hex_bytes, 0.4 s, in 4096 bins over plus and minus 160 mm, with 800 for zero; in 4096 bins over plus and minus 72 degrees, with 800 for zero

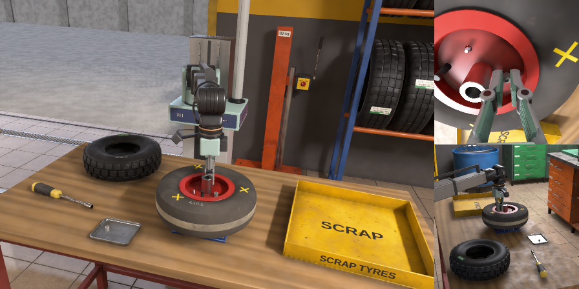R 3 460 839, 3 100 -1, 2 1 100, 9. Base. Camera 586, 2 39 92, 100 -5 0

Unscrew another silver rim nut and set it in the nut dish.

7FF7FE7FE7F57FD27CFFC800800800
